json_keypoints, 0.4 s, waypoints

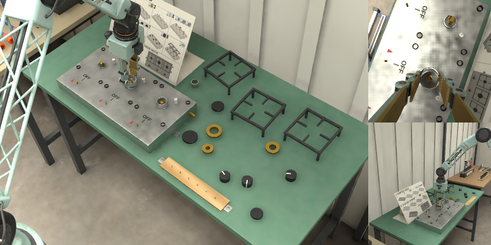R 805 305 97, -2 11 -99, 98 22 0, 48. Camera 22 -810 1435, 43 46 -78, 67 -74 -6
{"arm": {"points": [807.7, 291.8, 216.3, 771.6, 297.7, 97.0, 838.1, 312.8, 97.1]}}

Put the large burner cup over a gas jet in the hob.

{"arm": {"points": [807.7, 291.7, 212.1, 776.3, 298.7, 92.8, 833.4, 311.6, 92.9]}}
